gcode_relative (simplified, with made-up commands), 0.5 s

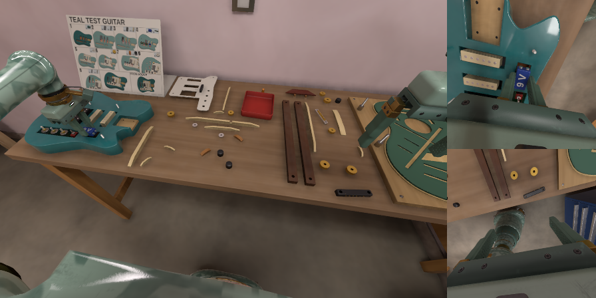R 393 -265 1120, 0 0 -100, 0 -100 0, 110. L 479 550 929, 0 0 -100, -100 -2 0, 25. Base. Head 10 52. Camera 143 13 1360, 61 11 -79, 17 -98 0

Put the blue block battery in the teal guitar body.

T2 G91 G1 X0.2 Y-0.2 Z-11.2 A0.0 B0.0 C0.0 S0.0
